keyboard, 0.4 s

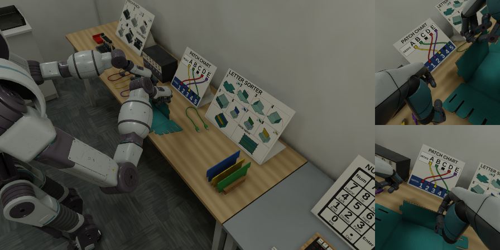R -135 969 1133, -5 98 18, 85 -5 53, 0, tips 23 54 129, 27 73 134, 9 56 79. L -240 1001 1316, 7 100 2, -96 7 -27, 23, tips 24 -28 133, 25 -89 135, 8 -55 93. Base. Camera 1052, 0 70 71, 100 0 0

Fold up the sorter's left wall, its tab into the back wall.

L> a7 f21 w14 e2
